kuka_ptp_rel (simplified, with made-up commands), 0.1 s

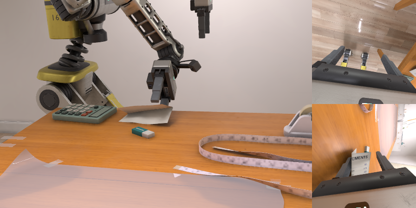R joints -62 138 17 102 65 -81 62, 408 -501 45, 1 -84 -54, 0 -54 84, 70. L joints 98 4 -85 73 96 -97 69, 464 -35 174, 0 0 -100, 0 -100 0, 110. Torso joints 298. Camera 661 -1431 357, -26 92 -30, 97 25 -6

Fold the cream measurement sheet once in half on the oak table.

R: PTP_REL {A1 -0.20, A2 0.64, A3 0.55, A4 0.43, A5 0.60, A6 -0.57, A7 0.54}
L: PTP_REL {A1 0.05, A2 -0.13, A3 0.02, A4 -0.29, A5 0.05, A6 -0.09, A7 -0.15}
SET_torso({t1 -0.9})
